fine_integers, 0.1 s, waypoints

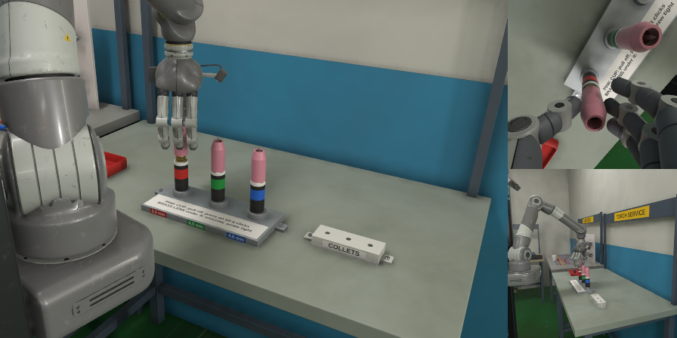R 470 210 164, -5 -4 -100, -75 -66 6, 27, tips 0 -26 176, 30 32 178, 0 25 181, -30 32 178. Camera -243 -601 570, 70 58 -41, 65 -76 3
47005,20990,16350,28134,-12621,-399,2716,0,-2596,17588,3034,3191,17821,0,2450,18063,-3034,3214,17774

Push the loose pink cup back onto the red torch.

46908,21015,14951,28157,-12634,-384,1327,0,-2315,17511,3034,3141,17779,0,1987,17942,-3034,3202,17775
